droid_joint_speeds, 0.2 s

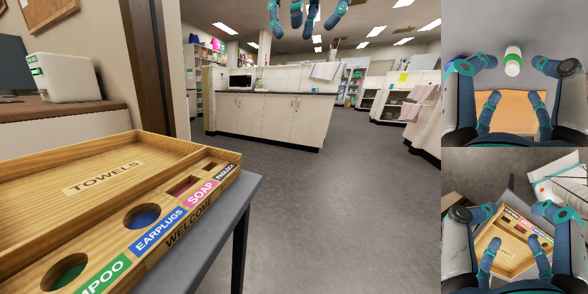R joints 89 85 -47 118 119 -109 -50, 351 -321 294, -1 0 -100, -36 93 1, 59, tips 0 -37 123, 36 0 123, 0 36 123, -36 0 123. L joints 78 81 -71 93 -82 87 9, 485 429 129, 0 1 -100, 94 -34 0, 60, tips 0 37 123, 37 0 123, 0 -37 123, -37 0 123. Torso joints 355. Base. Camera 159 -49 204, 79 -48 -37, -52 -86 0

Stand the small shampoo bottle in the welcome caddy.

[-0.02, -0.02, -0.02, -0.05, -0.03, 0.00, -0.03, 0.53, 0.000, 0.000, 0.000, 0.000, 0.000, 0.000, 0.000, 0.000, 0.000, 0.000, 0.000, 0.000, 0.01, -0.05, -0.01, -0.06, -0.01, 0.02, 0.00, 0.52, 0.000, 0.000, 0.000, 0.000, 0.000, 0.000, 0.000, 0.000, 0.000, 0.000, 0.000, 0.000, 0.000, -0.008, -0.003, 0.05]
